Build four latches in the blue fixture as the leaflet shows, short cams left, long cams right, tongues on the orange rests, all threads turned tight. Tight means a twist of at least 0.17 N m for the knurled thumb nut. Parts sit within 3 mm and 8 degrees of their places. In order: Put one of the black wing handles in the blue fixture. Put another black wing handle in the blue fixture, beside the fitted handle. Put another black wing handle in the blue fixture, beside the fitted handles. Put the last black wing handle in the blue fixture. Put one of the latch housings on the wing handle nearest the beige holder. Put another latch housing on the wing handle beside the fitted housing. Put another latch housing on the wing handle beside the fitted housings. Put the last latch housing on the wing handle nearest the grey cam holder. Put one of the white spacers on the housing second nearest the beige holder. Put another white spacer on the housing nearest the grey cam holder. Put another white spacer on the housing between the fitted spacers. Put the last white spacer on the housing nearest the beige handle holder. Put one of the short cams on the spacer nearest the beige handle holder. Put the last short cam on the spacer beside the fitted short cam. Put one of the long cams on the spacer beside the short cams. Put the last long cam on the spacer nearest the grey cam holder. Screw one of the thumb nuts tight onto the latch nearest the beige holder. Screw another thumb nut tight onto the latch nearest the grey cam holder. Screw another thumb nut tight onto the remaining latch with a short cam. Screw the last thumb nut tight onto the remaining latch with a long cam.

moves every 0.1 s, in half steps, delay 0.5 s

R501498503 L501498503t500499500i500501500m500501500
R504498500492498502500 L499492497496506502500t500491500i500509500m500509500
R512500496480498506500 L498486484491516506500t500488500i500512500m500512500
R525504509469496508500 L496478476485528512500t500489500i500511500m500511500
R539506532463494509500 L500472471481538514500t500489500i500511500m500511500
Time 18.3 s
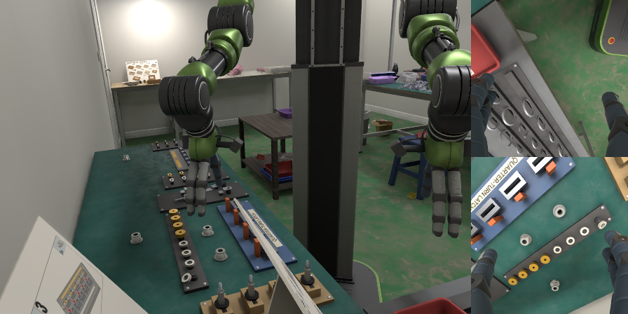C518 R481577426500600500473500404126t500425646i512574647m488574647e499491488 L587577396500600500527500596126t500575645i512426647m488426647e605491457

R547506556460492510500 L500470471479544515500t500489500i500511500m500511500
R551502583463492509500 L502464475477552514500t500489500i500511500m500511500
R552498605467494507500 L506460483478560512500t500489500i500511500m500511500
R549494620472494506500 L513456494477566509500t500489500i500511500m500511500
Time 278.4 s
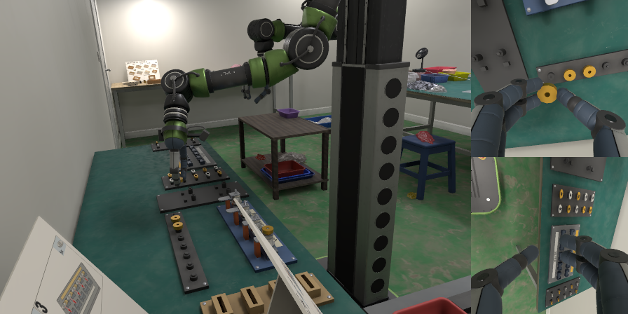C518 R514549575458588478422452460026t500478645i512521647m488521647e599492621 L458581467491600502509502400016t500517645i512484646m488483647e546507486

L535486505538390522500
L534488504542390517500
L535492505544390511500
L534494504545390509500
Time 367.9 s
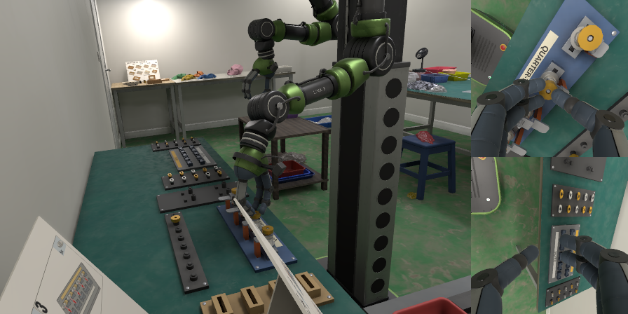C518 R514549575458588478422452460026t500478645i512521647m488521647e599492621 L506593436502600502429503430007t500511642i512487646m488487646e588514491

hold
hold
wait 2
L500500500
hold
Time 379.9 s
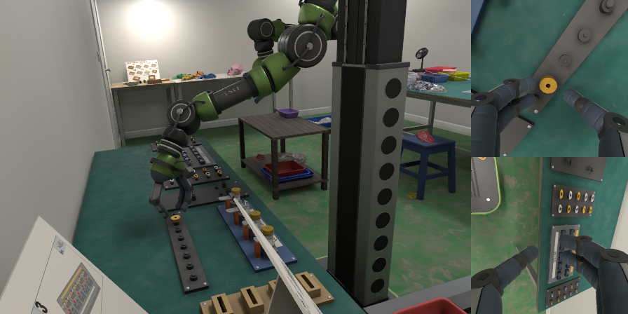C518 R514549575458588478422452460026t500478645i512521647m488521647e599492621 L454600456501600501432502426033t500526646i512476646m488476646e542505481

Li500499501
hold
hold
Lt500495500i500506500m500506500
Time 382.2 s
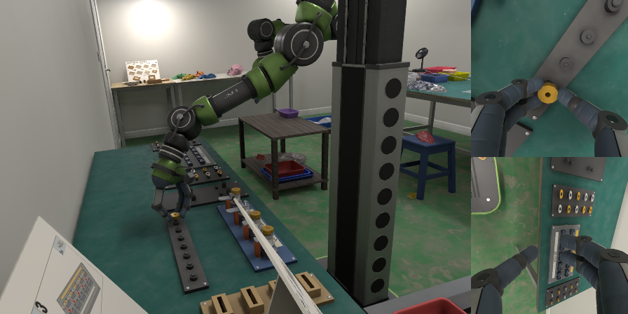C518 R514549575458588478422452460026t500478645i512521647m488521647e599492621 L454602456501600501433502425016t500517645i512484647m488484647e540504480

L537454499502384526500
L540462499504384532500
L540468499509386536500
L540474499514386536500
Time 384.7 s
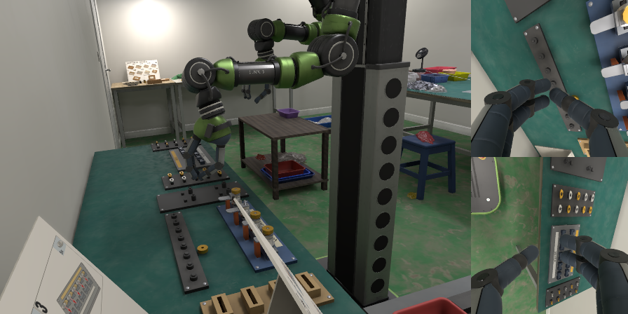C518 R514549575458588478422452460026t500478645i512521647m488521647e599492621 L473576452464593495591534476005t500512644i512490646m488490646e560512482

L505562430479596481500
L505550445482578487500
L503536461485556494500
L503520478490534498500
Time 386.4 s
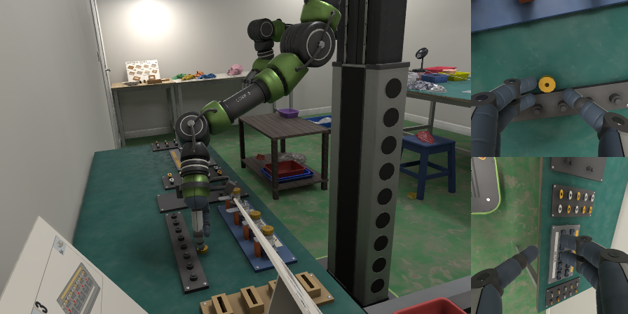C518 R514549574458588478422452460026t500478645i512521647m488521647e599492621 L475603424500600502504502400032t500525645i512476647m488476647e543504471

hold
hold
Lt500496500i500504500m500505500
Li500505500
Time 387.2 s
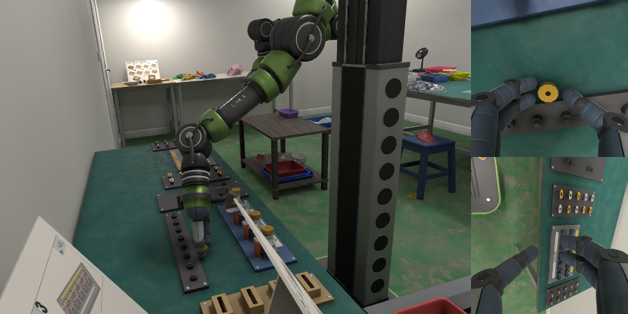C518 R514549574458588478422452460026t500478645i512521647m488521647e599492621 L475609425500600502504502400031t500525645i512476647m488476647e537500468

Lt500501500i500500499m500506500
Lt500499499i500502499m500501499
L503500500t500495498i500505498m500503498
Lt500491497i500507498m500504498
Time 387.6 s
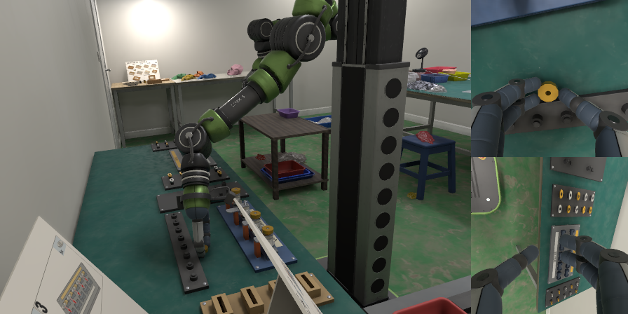C518 R514549574458588478422452460026t500478645i512521647m488521647e599492621 L475609425500600502504502400020t500519645i512482647m488482647e537500468

Lt500489497i500508498m500507498
Lt500491497
Lt500494498i500506498m500505498
hold
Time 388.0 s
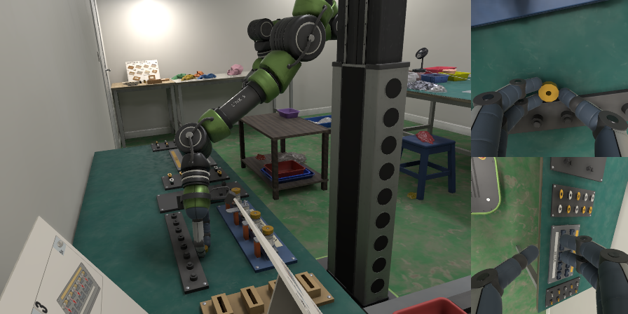C518 R514549575458588478422452460026t500478645i512521647m488521647e599492621 L475609425500600502504502400018t500519646i512482647m488484647e537500468

L502494501
L502474501499496502500
L504448505499486502500
L511422512500454500500
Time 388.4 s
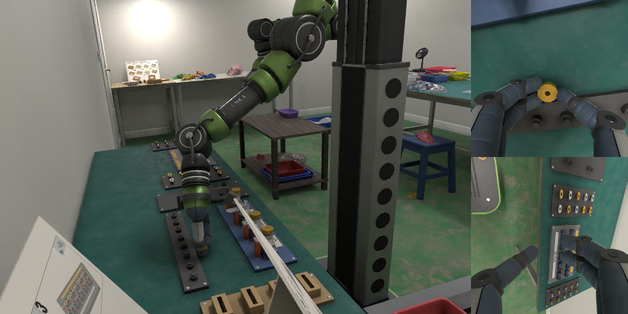C518 R514549574458588478422452460026t500478645i512521647m488521647e599492621 L475609424500600502504502400016t500516645i512483647m488484647e537500468

L518410520502420501500
L523416526501394506500t500493498i500507498m500506499
L525432527498384510500t500492497i500508497m500507498
L527448528497380518500
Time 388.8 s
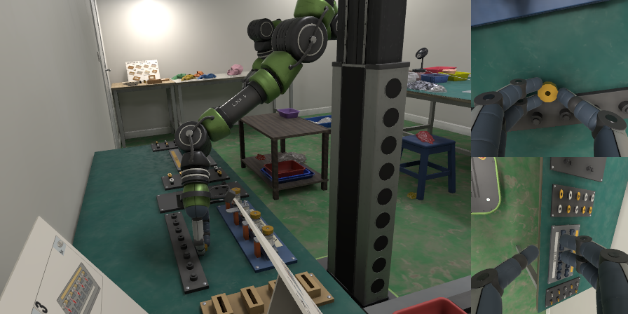C518 R514549574458588478422452460026t500478645i512521647m488521647e599492621 L475607424500600502505502400016t500517645i512483647m488484646e538501469

L528460527497380525500
L528468527501380530500i500508498
L528474527504380532500
L528478527511380532500
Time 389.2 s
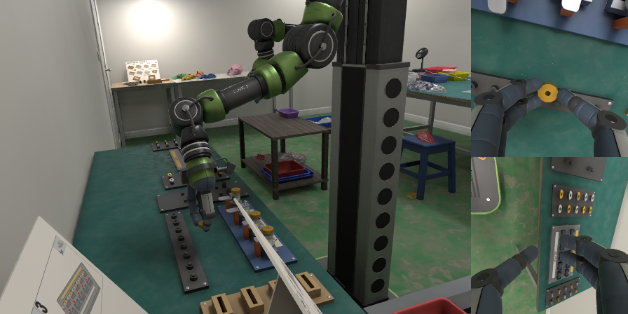C518 R514549575458588478422452460026t500478645i512521647m488521647e599492621 L477593428496600501549503413016t500517645i512483647m488484647e545505472

L528484527517382529500
L528488527523382526500
L526490526528382522500
L525494527532382517500
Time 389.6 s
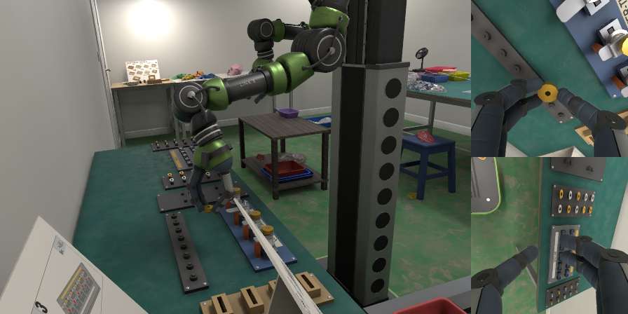C518 R514549574458588478422452460026t500478645i512521647m488521647e599492621 L481586432483598493592514464016t500517645i512483647m488485647e551508475

L525496527532382513500
L523496526534382507500
L525498527536382501500
L522498525535384495500
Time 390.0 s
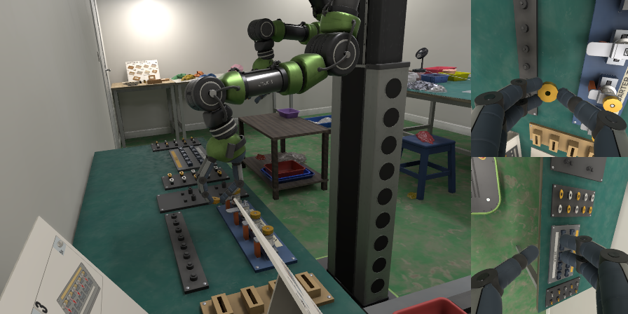C518 R514549575458588478422452460026t500478645i512521647m488521647e599492621 L485584437473595486590530533016t500517645i512483647m488485647e559511476

L523500526534382490500
L522500525529382486500
L523502526526380484500
L520502527520380485500
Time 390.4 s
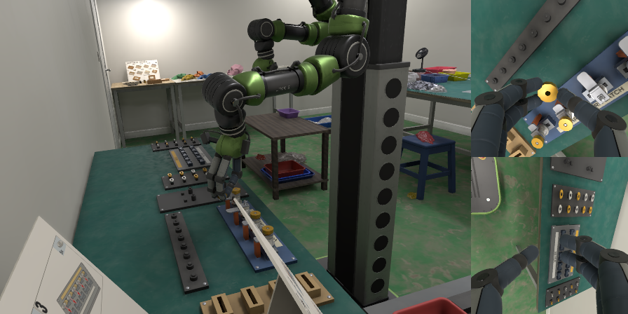C518 R514549574458588478422452460026t500478645i512521647m488521647e599492621 L489583441476596486544524587016t500517645i512483647m488485647e566513478

L522504528515380486500
L524508529510378492500
L525512527505378496500
L525518527502382501500
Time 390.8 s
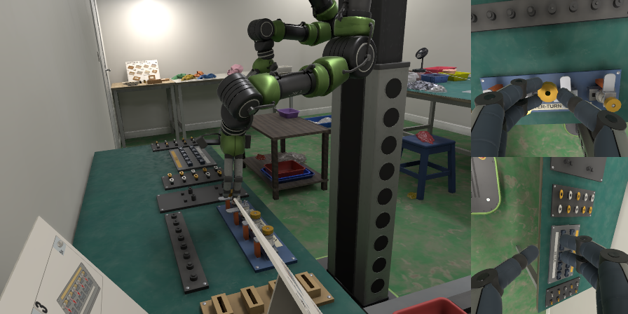C518 R514549574458588478422452460026t500478645i512521647m488521647e599492621 L493583445490599492478505597016t500517645i512483647m488485647e572514480

L522522525499392502500
L515526520499416502500
L510528514499444502500
L505522506
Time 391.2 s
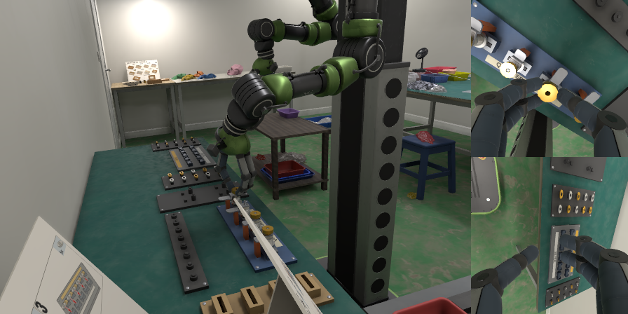C518 R514549574458588478422452460026t500478645i512521647m488521647e599492621 L497585450502600499414502552016t500517645i512483647m488485647e583514488

L503512502499488502500t500495499i500506498m500505499
hold
Lm500505498
Lt500494498
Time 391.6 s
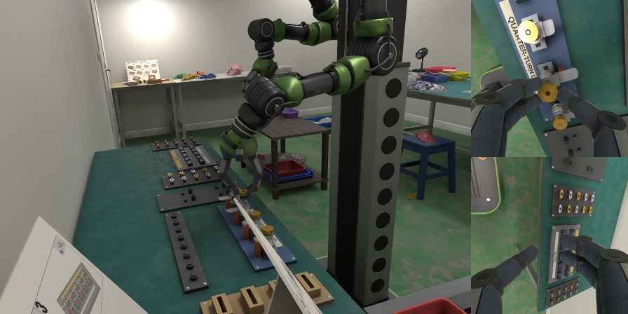C518 R514549575458588478422452460026t500478645i512521647m488521647e599492621 L500588454502600500400502504016t500517645i512483647m488485647e590514492

hold
L502502501
L500506503
L500510503
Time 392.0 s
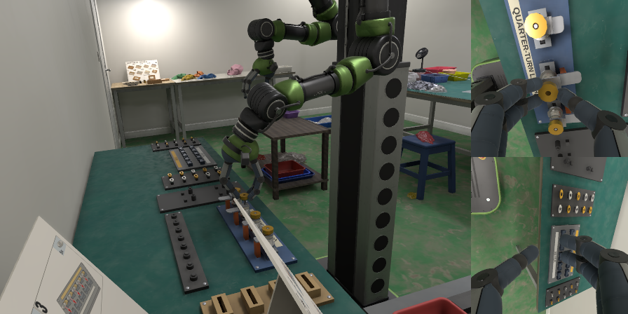C518 R514549574458588478422452460026t500478645i512521647m488521647e599492621 L500590454501600500400501496017t500518646i512483647m488485647e592514492

L500512500
L500512500
L500512500
L502510501
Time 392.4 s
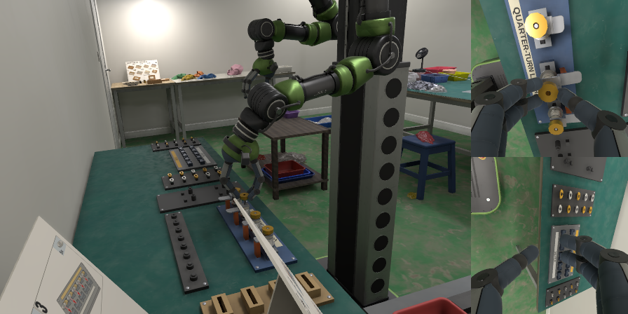C518 R514549575458588478422452460026t500478645i512521647m488521647e599492621 L500591454501600500400501496016t500518646i512483647m488485646e592514492

hold
hold
hold
L500500500500532500500
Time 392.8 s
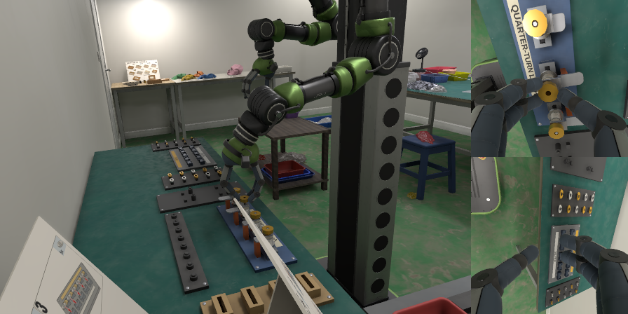C518 R514549575458588478422452460026t500478645i512521647m488521647e599492621 L500593454501600500400501496016t500518646i512483647m488485646e592514492

L498500499501566498500
L497500500501600498500
L499500502500620500500t500492497i500507498
L499500502502632501500t500491497m500505499
L500500503502638501500i500508497m500506498
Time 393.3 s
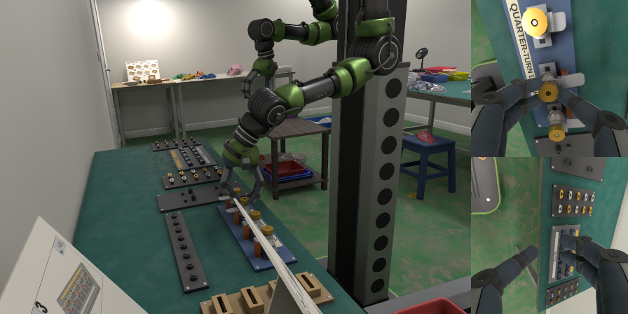C518 R514549575458588478422452460026t500478645i512521647m488521647e599492621 L500594454501600500400501496016t500517646i512483647m488485646e592514492

L502500501503640500500
L502500501503640500500
L502500501501638498500
L502500501501638498500
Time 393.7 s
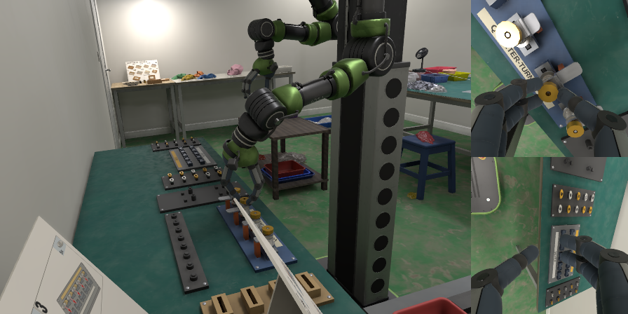C518 R514549575458588478422452460026t500478645i512521647m488521647e599492621 L500594454502600498414503551016t500517645i512483647m488485646e584514489

L504500501496638502500
L504500501494638505500
L507500500489638509500
L506500499487638508500
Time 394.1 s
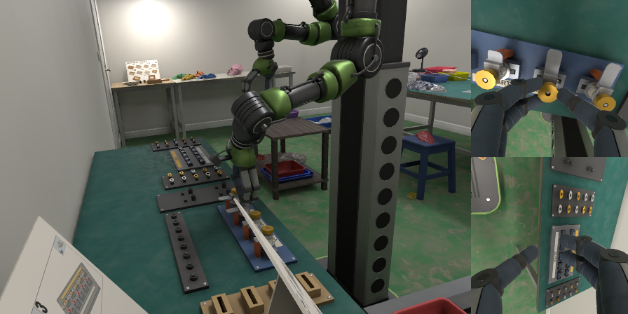C518 R514549575458588478422452460026t500478645i512521647m488521647e599492621 L500594455500600497468503595016t500517645i512483647m488485646e576514484

L504500498486638502500
L501500498489638495500
L500500497495638487500
L498500496498640482500
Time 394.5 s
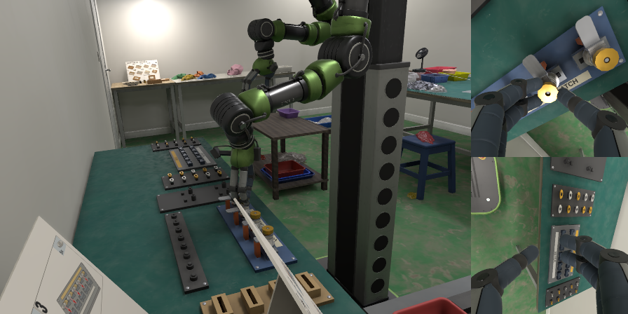C518 R514549574458588478422452460026t500478645i512521647m488521647e599492621 L501594455495600497546505589016t500517645i512483647m488485646e568513480

L498500496497640483500
L498500496497640490500
L500500497496638495500
L500500497496638499500
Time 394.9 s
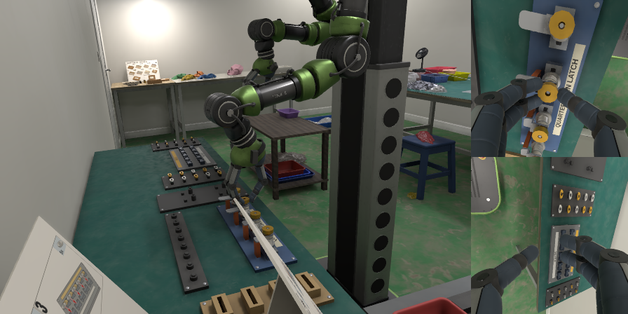C518 R514549575458588478422452460026t500478645i512521647m488521647e599492621 L501594454489599497595511528016t500517645i512483647m488485646e568513482

L501500498497640500500
L501500498499640502500
L498500499498640503500
L498500499498638503500
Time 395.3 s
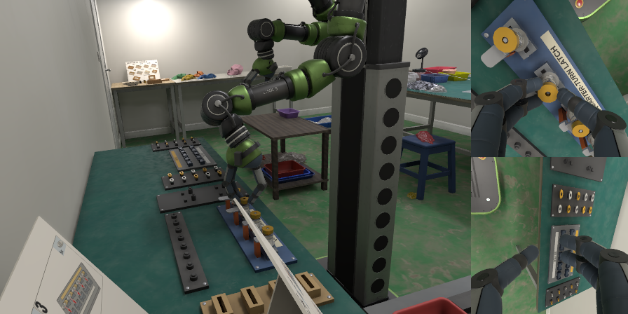C518 R514549574458588478422452460026t500478645i512521647m488521647e599492621 L501594454497600502586503450016t500517645i512483647m488485646e567513483

L498500499498634503500
L499500502498628503500
L499500502499618504500
L498500499499608504500
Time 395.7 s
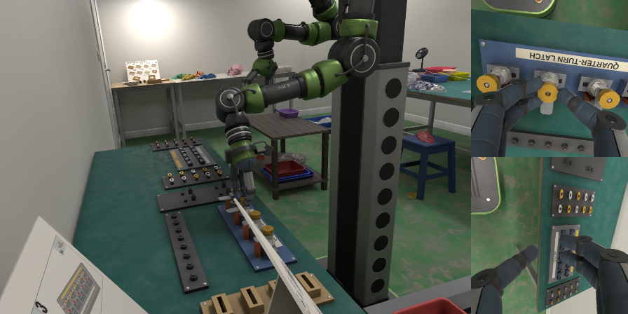C518 R514549575458588478422452460026t500478645i512521647m488521647e599492621 L501594454500600503523503403016t500517645i512483647m488485646e578514487

L497498498498578506500
L497498498498544506500
hold
Lt500493498i500506498m500505499
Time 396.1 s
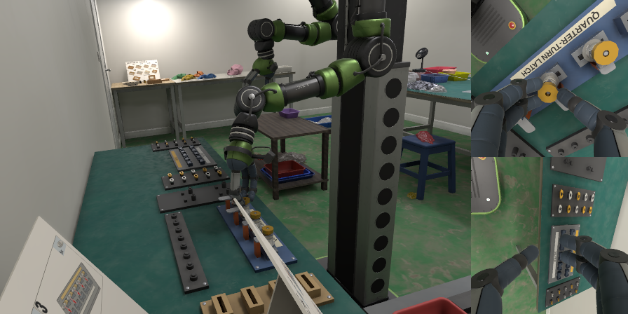C518 R514549575458588478422452460026t500478645i512521647m488521647e599492621 L500594454503600502440504420016t500517645i512483647m488485646e590514490

L500500500t500494498m500504499
hold
L500500500500500500500t500496499i500504499m500503499
Lt500499500i500501500m500501500
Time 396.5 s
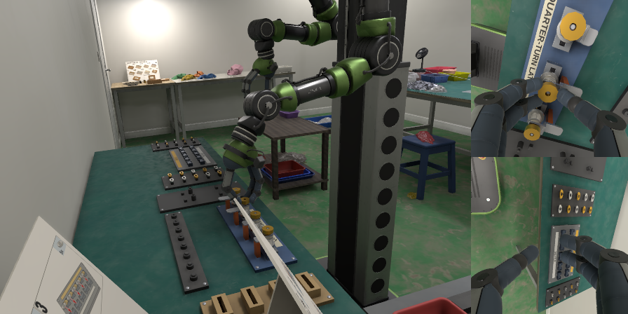C518 R514549575458588478422452460026t500478645i512521647m488521647e599492621 L500594454502600501413502451016t500517645i512483647m488485646e592514491

L500500500501488498500t500501500i500499500m500499500
L503500500501458498500t500502500i500498500m500498500
L503500500501424498500t500504500i500497500m500496500
L501500498498396499500i500496500m500496500
L501498496497376500500t500503500i500497500
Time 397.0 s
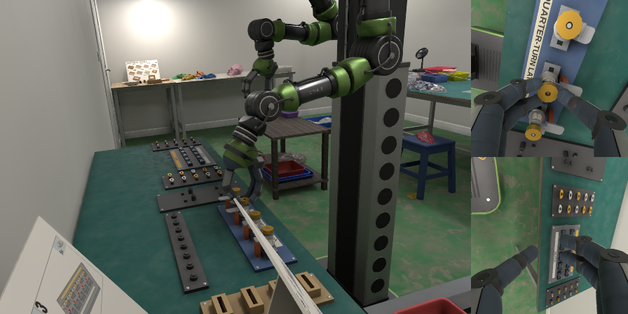C518 R514549575458588478422452460026t500478645i512521647m488521647e599492621 L500594454501600501412501452017t500517645i512483647m488484647e592514491

L501498496497366500500
L500496497497360500500m500498500
L501498498498358499500
L502498501498356499500
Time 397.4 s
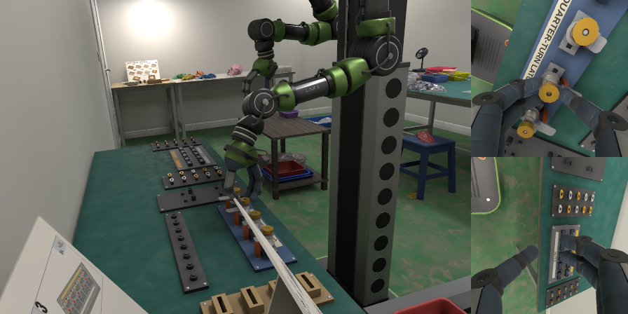C518 R514549575458588478422452460026t500478645i512521647m488521647e599492621 L500594454502600503428503431023t500521646i512480647m488482647e591514491

L503500502500356497500
L503500502500356497500
L503498502500356500500
L504498505502356504500
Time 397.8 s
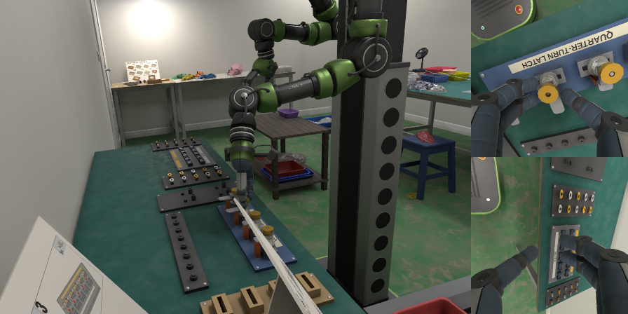C518 R514549575458588478422452460026t500478645i512521647m488521647e599492621 L501594454499600503497503400027t500523646i512478647m488479647e584514488

L504498505504358512500
L505500506503358517500
L505500503504358515500
L503498502509358509500
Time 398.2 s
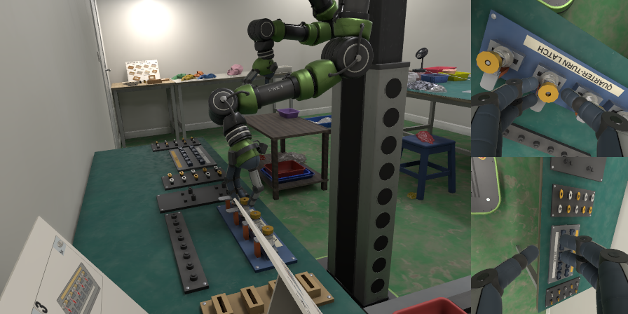C518 R514549575458588478422452460026t500478645i512521647m488521647e599492621 L501594454498600501573502431028t500523646i512478647m488478647e571514485

L499498502512358496500
L499498502515358489500
L497498500514358488500
L497498500510358492500
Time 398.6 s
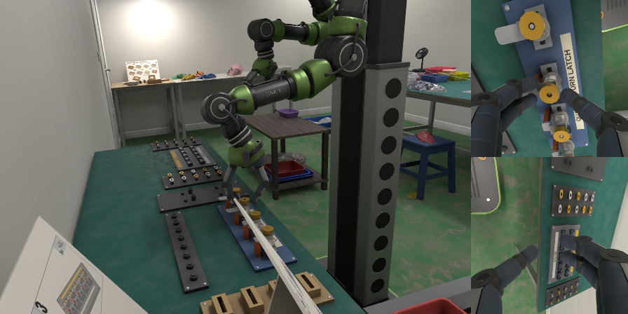C518 R514549575458588478422452460026t500478645i512521647m488521647e599492621 L501594454490599496598511518028t500523646i512478647m488478647e567513482

L499498502505356496500
L500498503503356500500
L500498503502356501500
L502498501502358501500
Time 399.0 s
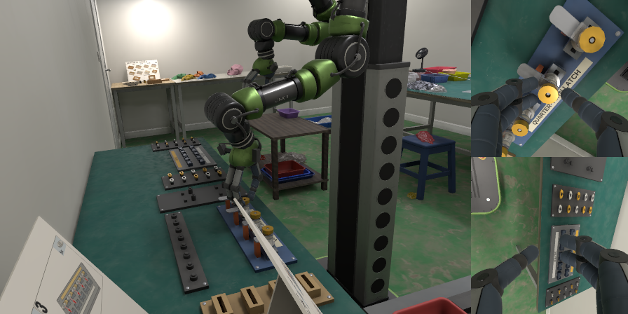C518 R514549575458588478422452460026t500478645i512521647m488521647e599492621 L501594454495600496560506580028t500523646i512478647m488478647e567513480

L500500500499358502500
L500500500499358502500
L498500499499364502500
L500498497499370502500
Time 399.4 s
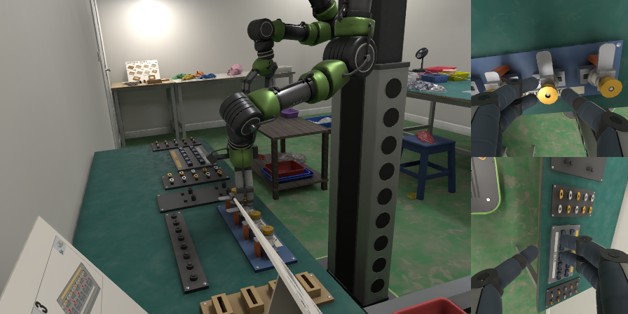C518 R514549574458588478422452460026t500478645i512521647m488521647e599492621 L500594454501600498481502598028t500523646i512478647m488478647e572514481

L500498497496380502500
L501498498496390502500
L498498499495420504500
L498498499498454503500
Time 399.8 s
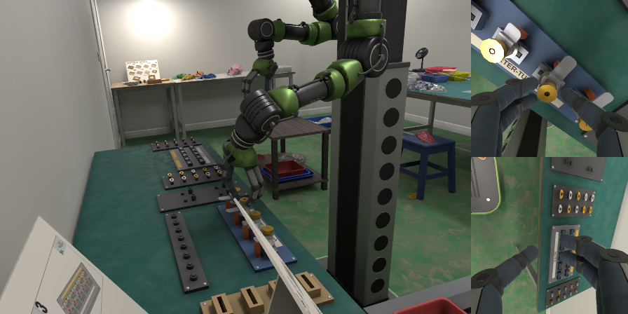C518 R514549575458588478422452460026t500478645i512521647m488521647e599492621 L500594455503600500414503552028t500523646i512478647m488478647e583514488

hold
hold
hold
hold
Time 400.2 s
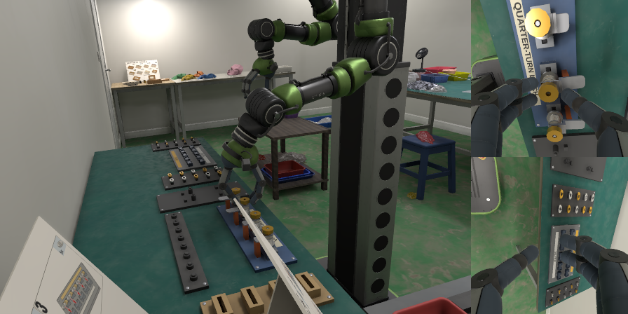C518 R514549575458588478422452460026t500478645i512521647m488521647e599492621 L500594454503600501401503485028t500523646i512478647m488478647e591514492

Lt500494500i500506500m500506500
hold
Lt500494500i500506500m500506500
Lt500494500i500506500m500506500
L500500500t500497499i500503499m500503499
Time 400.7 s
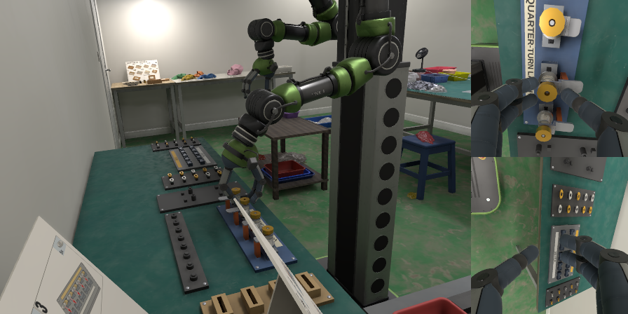C518 R514549575458588478422452460026t500478645i512521647m488521647e599492621 L500594454502600501404502472028t500523646i512478647m488478647e592514492

Lt500494498i500505498m500505498
Lt500491496i500508497m500507497
Lt500491496i500508497
L500500500500510500500t500490496i500509497m500508497
L502500501500536500500
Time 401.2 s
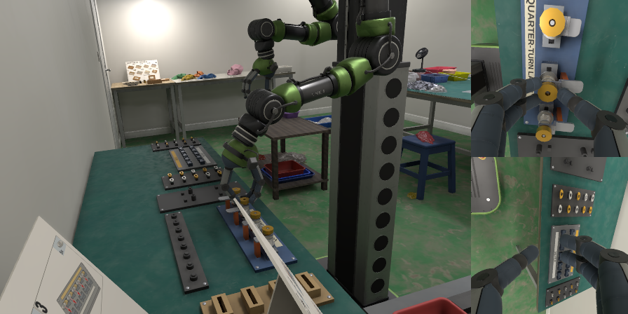C518 R514549575458588478422452460026t500478645i512521647m488521647e599492621 L500593454502600501404502472018t500518646i512483648m488483648e592514492

L502500501500568500500
L500500503500596500500
L500500503502612501500t500494498i500507498m500505499
L500500503502624501500
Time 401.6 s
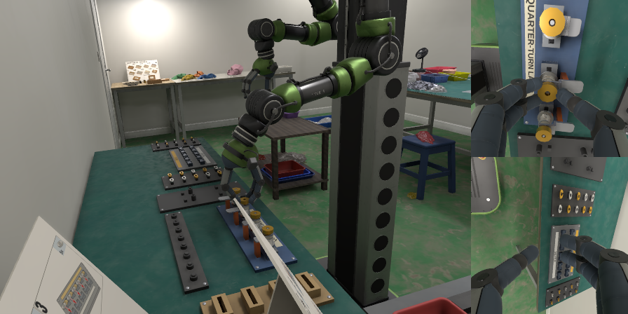C518 R514549575458588478422452460026t500478645i512521647m488521647e599492621 L500594454502600501404502472016t500516645i512483647m488484647e592514492

L499500502502630501500t500493498
L499500502502634501500t500492497i500508497m500506498
L500500500502634501500t500491497i500509497m500507497
L502500501502634501500
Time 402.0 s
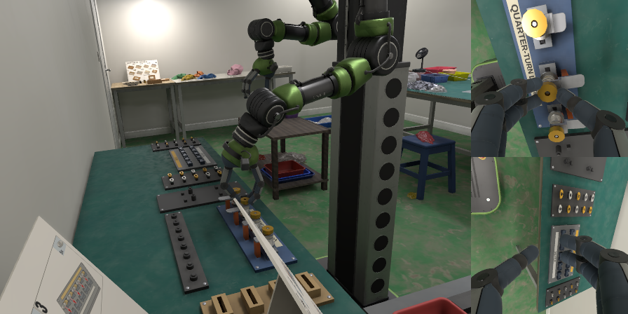C518 R514549575458588478422452460026t500478645i512521647m488521647e599492621 L500594454503600500400503503015t500516645i512483647m488484647e590514492

L502500501502634501500
L502498501501636498500m500507498
L503500500498636499500
L503500500493634503500
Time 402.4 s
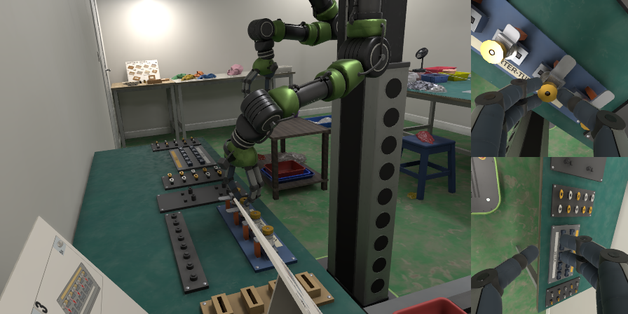C518 R514549575458588478422452460026t500478645i512521647m488521647e599492621 L500594455502600498428503570016t500516645i512483647m488484647e582514487

L506500499489634509500
L506500499488634511500
L506500499487634508500
L502500497488634499500
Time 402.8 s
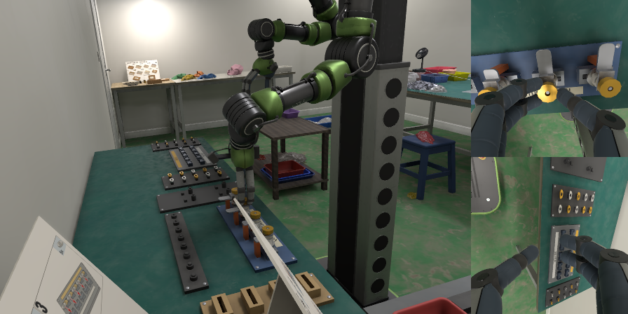C518 R514549574458588478422452460026t500478645i512521647m488521647e599492621 L501594455499600498499502600015t500516645i512483647m488484646e572514481

L501500496490636493500
L498500496493636485500
L496500495498636482500
L496500495496636485500
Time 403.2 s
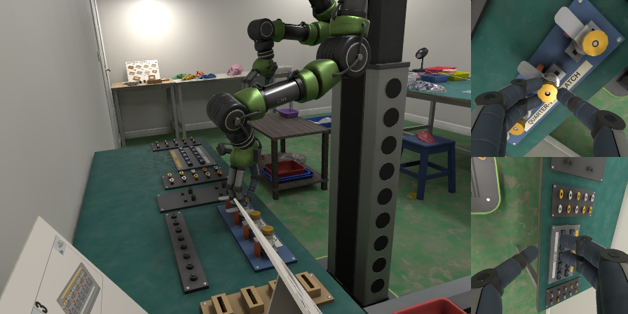C518 R514549574458588478422452460026t500478645i512521647m488521647e599492621 L501594455492600496570508571015t500516645i512483647m488484647e568513481

L498500496497636490500
L500500497497636498500
L500500497497636500500
L500500497496636502500
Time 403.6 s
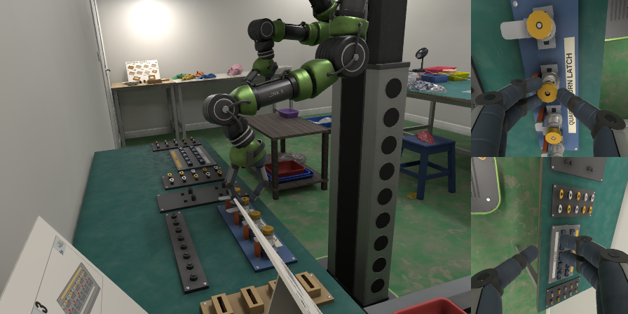C518 R514549575458588478422452460026t500478645i512521647m488521647e599492621 L501594454491600499600509501015t500516645i512483647m488484647e567513482

L500500497498636503500
L498500499498636503500
L498500499498636503500
L497500500498632503500
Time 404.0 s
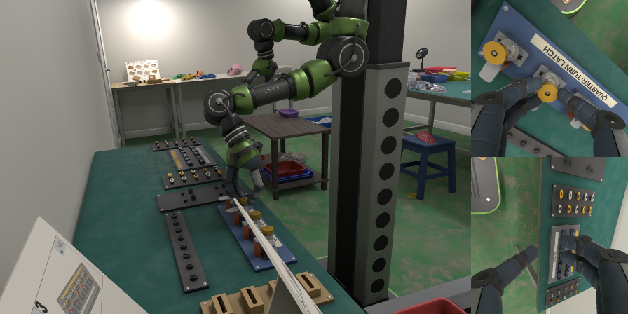C518 R514549575458588478422452460026t500478645i512521647m488521647e599492621 L501594454499600503571503430015t500516645i512483647m488485647e569513484

L497500500498628503500
L497500500499618504500
L498500499499606504500
L497500498498574506500
